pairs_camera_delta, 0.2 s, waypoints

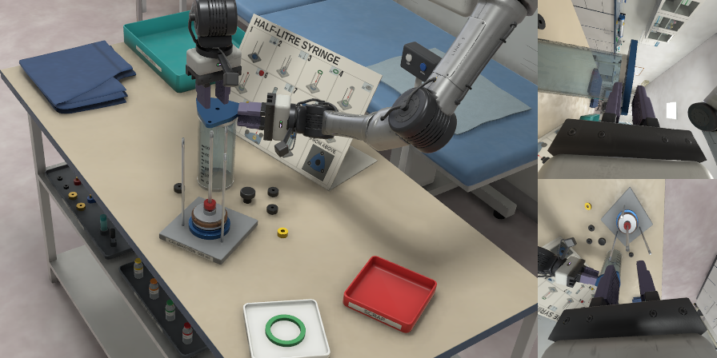R -110 -162 1623, -7 80 59, -85 27 -45, 30. L -58 -146 1861, -100 -9 2, 6 -80 -59, 19. Base. Camera 1191, 6 -80 -59

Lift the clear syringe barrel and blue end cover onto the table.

R: position x=+0 y=+0 z=+0 | L: position x=+0 y=+0 z=+0 grip=+6 | base forward=+0 left=+0 turn_left=+0.0
